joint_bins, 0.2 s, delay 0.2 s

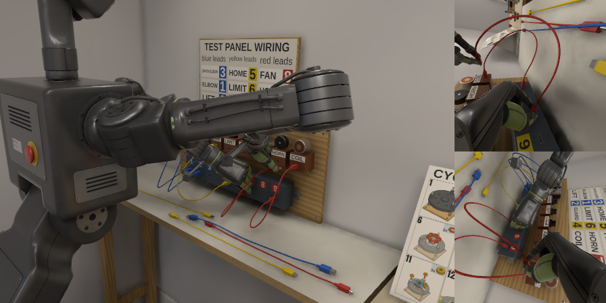R joints 115 58 -124 128 36 -39 16, 500 -186 196, 65 -26 -72, 37 93 0, 1, tips 15 35 124, 16 57 125, 7 45 63, -10 43 56, -22 42 50. L joints 91 19 -121 90 24 -17 20, 565 -41 68, 69 -5 -72, 7 100 0, 0, tips 17 -38 123, 16 -58 125, 7 -44 64, -10 -43 57, -22 -41 52. Torso joints 412. Base. Camera -296 -762 509, 70 66 -27, 69 -73 1

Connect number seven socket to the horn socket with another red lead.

128 128 128 128 128 128 128 0 128 128 128 128 128 128 128 128 128 128 128 128 128 128 128 129 127 126 126 129 130 127 0 128 128 129 128 128 128 128 128 128 128 128 128 128 128 128 128 128 128 128
